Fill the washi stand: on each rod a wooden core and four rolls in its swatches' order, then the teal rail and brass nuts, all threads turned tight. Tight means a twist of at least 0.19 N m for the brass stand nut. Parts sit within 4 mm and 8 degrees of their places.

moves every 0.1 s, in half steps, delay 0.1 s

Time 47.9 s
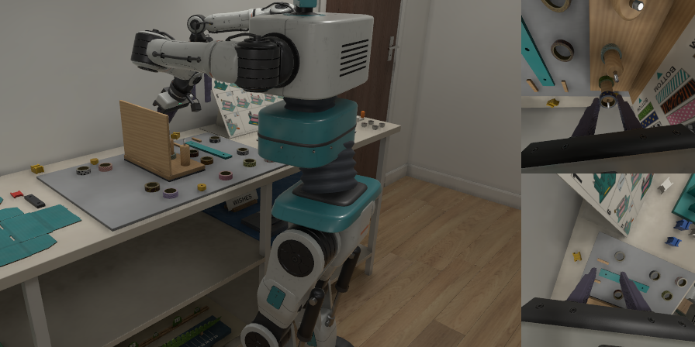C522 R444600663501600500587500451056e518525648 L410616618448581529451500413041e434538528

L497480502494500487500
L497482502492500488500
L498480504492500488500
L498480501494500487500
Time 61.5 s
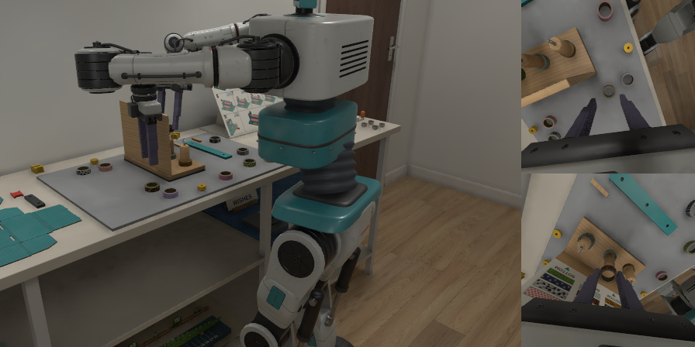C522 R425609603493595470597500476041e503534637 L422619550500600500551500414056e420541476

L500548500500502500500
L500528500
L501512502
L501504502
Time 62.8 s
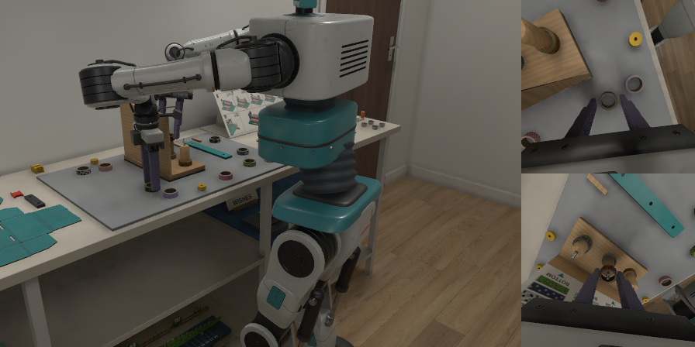C522 R425617603493595470597500476041e503538637 L422637550500600500551500414056e420549478

R500550500501500502500 L500504500
R500540500
R500524500500500500515
R500512500
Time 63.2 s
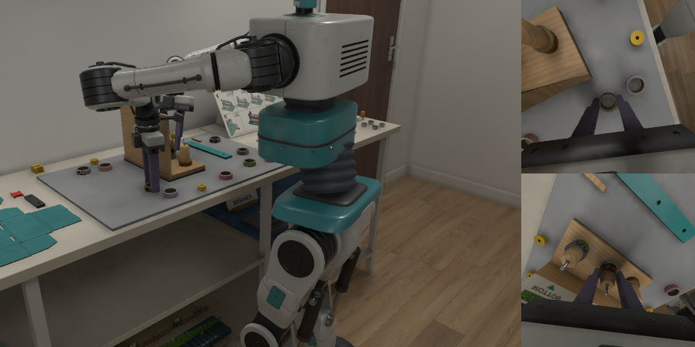C522 R426627603492595470597500476041e502544636 L422638550500600500551501414041e420550478

L500502500500500500496
hold
hold
hold
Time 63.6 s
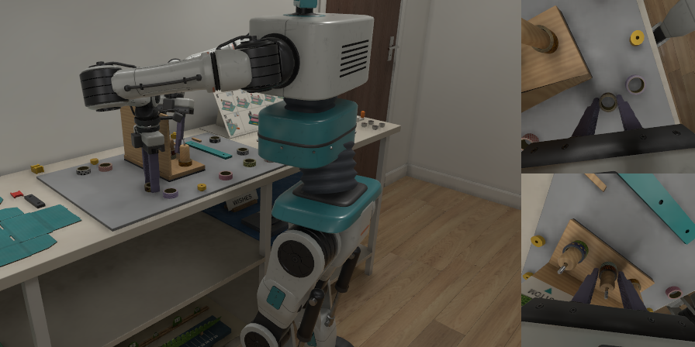C522 R426629603492595470597500476056e502544636 L422638550500600500551500414041e420550478

hold
hold
R498486501 L500488500
R500470500 L500472500
R507444503 L500446500
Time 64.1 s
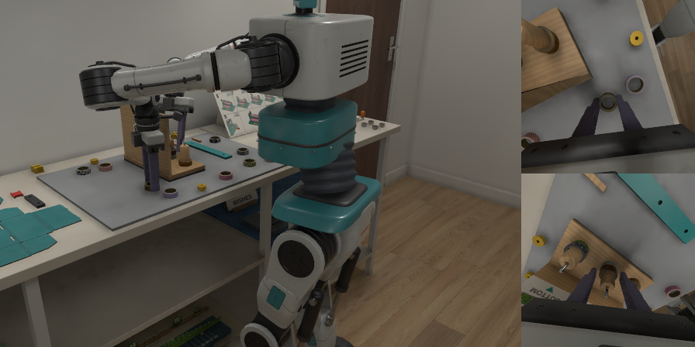C522 R425627603492595470597500476056e502544636 L422636550500600500551501414041e420550478

R517422508 L500426500
R542424519502500499500 L500410500e497452495
R568442529504500499500 L500402500
R585474536506500498500 L500398500
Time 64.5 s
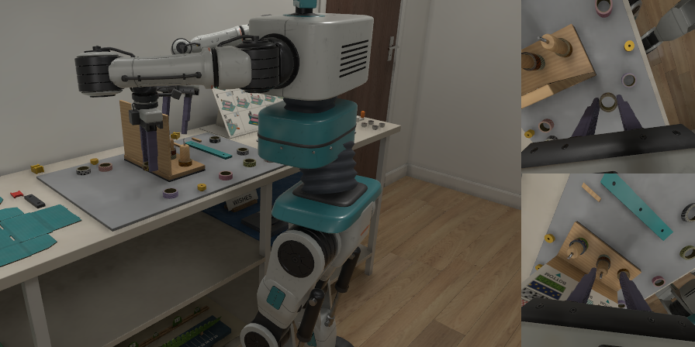C522 R432612606492596472597501475056e507535641 L422619550499600501551501414041e420542476

R593504540505500497500 L503398501
R597522543505500497500 L506400508499498498500
R597530543505500497500 L508404519497496499500
R594532542507500495500 L518414536498492501500e503454544
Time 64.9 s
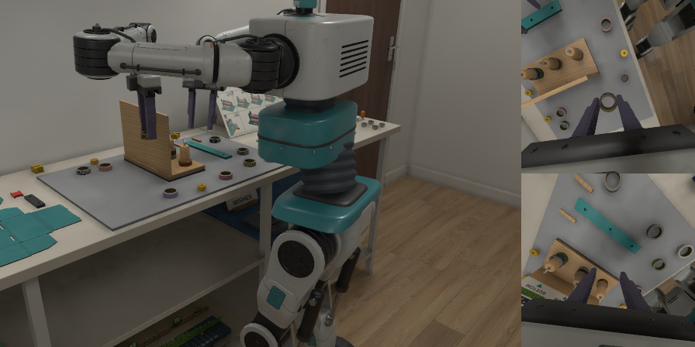C522 R453613615493597476597501475056e525530654 L423596551500600501552501414041e420533475

R594532542507500495500 L527426557500488500500e506456562
R593532540506500498500 L535448573500486500500e509466576
R592534539506500498500 L540470584500484500500
R581538534505500497500 L542490590500482500500
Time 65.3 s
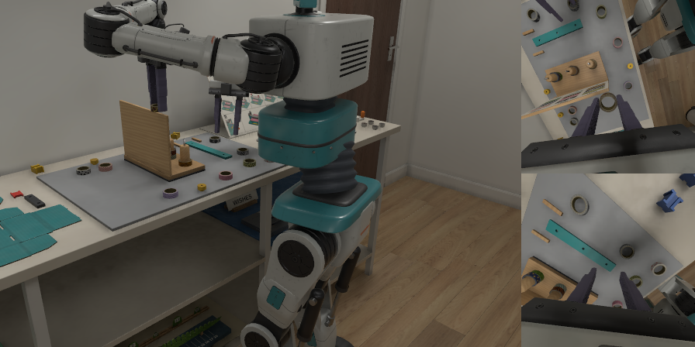C522 R473620625494598481597501475056e543531661 L429582565500600500559500420041e421524489

R562540527 L542506590503482501500
R536534517503498498500 L539530582503484501500
R512526507 L533552569501486502500
R500514500 L521576544503490501500e512528543
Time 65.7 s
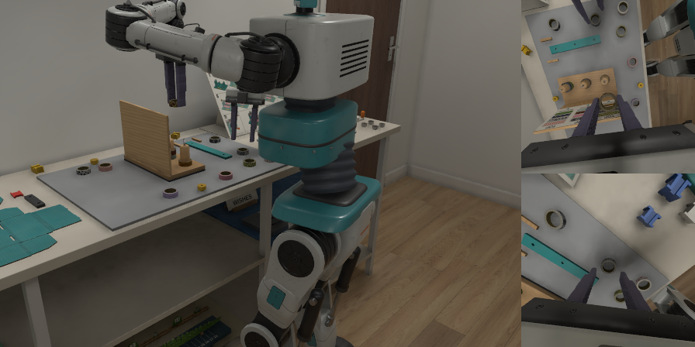C522 R485627630495599484597501475056e555535663 L438585584500600499569500428041e425523509

Re494496499 L509592520
R499500498 L502590506
L501576502500500500500
L500550500
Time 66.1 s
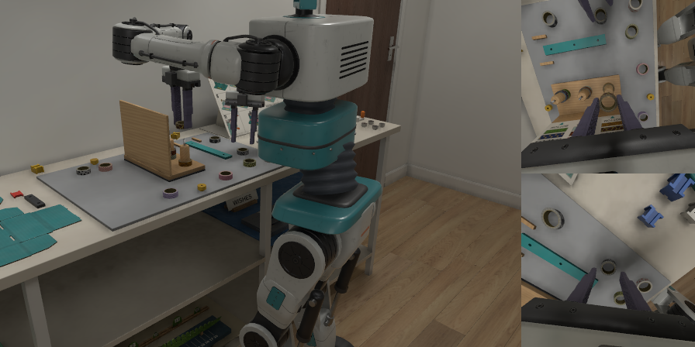C522 R485629630495599484597501476056e554535662 L440606589500600500572500430041e427534515

L500528500
L499512498
L499504498
hold
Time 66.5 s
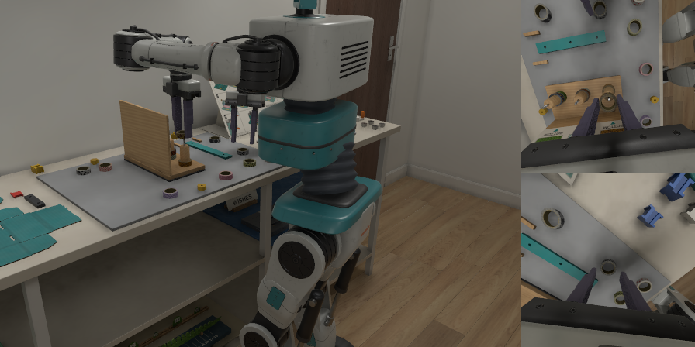C522 R485629630495599484597501476056e554535662 L440610589499600500572500430041e426536515

hold
R498506501 L502510499
R498516501499500498500 L503522498
R499530503 L503532501502500499500
R500538500 L501536502
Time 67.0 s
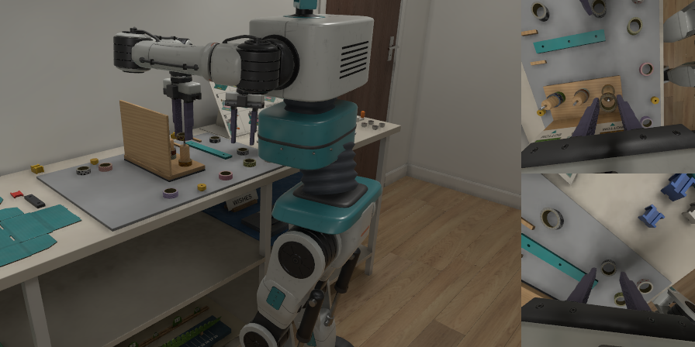C522 R485630630496599483597500476056e554535662 L440612588499600500572500430041e426537515

R500532500 L500536500e501512502
R500520500498502501482 L500538500
R500510500 L500544500
R501506502500500500500 L500550500
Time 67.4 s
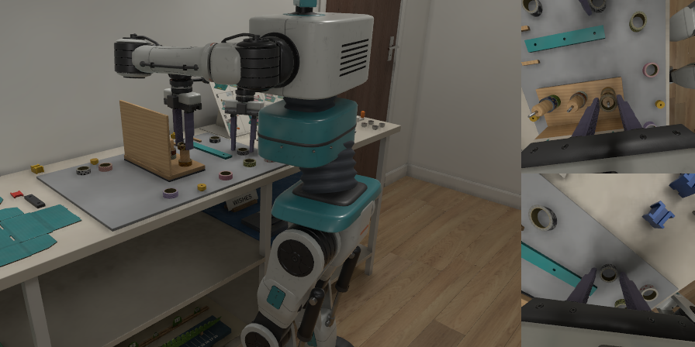C522 R484637630496598483597500475056e552537662 L440620588500600500572500430041e427541515

L500538500
L500524500500500500515
L500512500
R500500500500500500496
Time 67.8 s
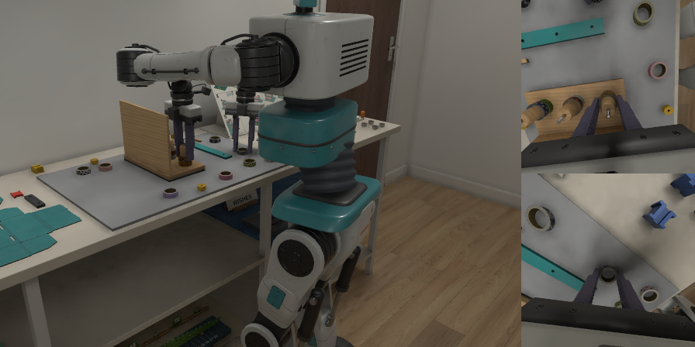C522 R485638630496598483597500475041e552538662 L440629588500600500572500430041e427546516

L500502500
hold
hold
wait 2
L500486500
